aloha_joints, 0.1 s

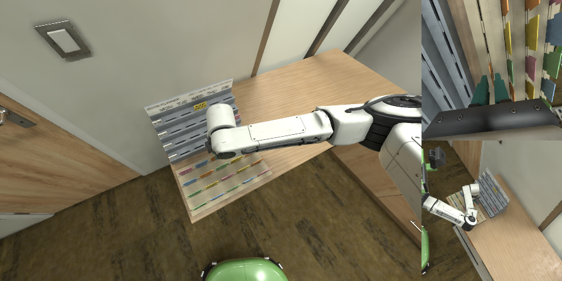R joints 35 73 -115 120 62 -78 -21, 727 147 63, 0 0 -100, -93 -37 0, 16. Torso joints 521. Base. Head -4 62. Camera 506 190 596, 47 -4 -88, -8 -100 0
[0.615, 1.275, -2.006, 2.092, 1.088, -1.363, -0.358, 0.17, 0.521, 0.000, 0.000, 0.000, -0.076, 1.081]

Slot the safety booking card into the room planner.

[0.610, 1.246, -2.033, 2.056, 1.056, -1.342, -0.368, 0.17, 0.521, 0.000, 0.000, 0.000, -0.077, 1.081]
